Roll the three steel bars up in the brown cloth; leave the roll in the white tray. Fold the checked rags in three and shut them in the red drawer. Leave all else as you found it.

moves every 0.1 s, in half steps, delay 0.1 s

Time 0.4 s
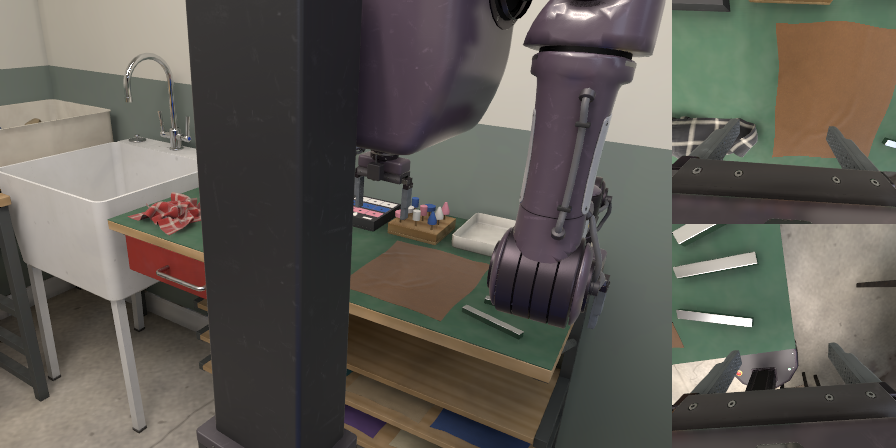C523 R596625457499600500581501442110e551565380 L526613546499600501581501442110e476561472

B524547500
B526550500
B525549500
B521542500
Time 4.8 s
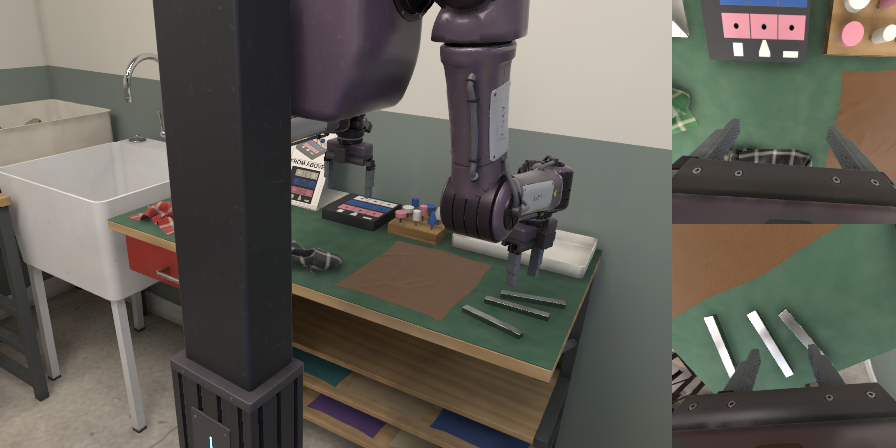C523 R599632498500600500577500564055e551563425 L509614579500600500581500442110e460561502

R516504505500466500495
R516504505500466500500
R517504507500466500495
R517504507500466500500
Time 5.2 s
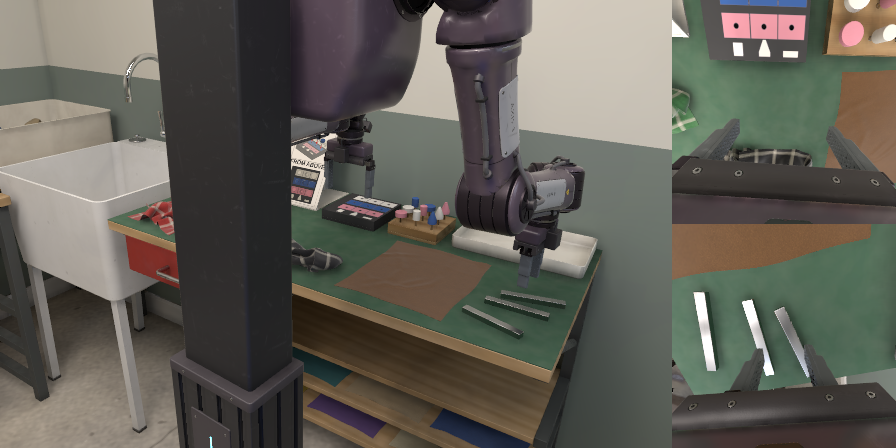C523 R602633500500600500560500580045e556562427 L509614579500600500581500442110e460561502

R516504505500468500496
R513504505500470500500
R512504505500474500500
R508502503502482499500
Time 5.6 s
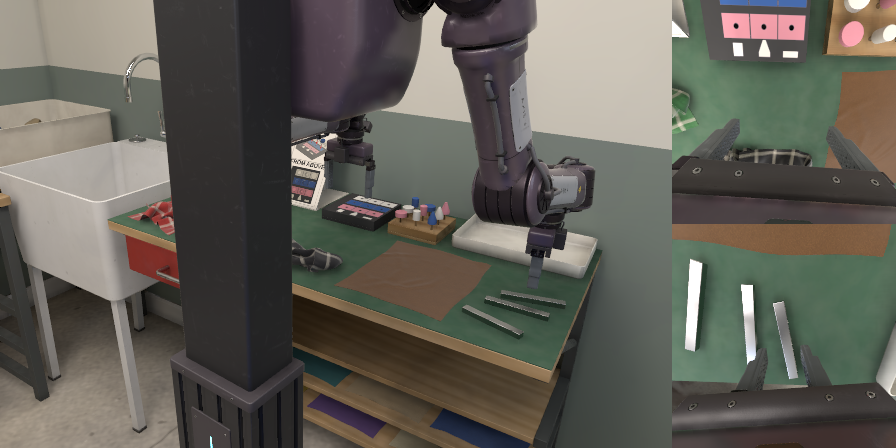C523 R606635501500600500537500593041e563560430 L509614579500600500581500442110e460561502

R504500500502488499500
R502498499500494500500
hold
hold
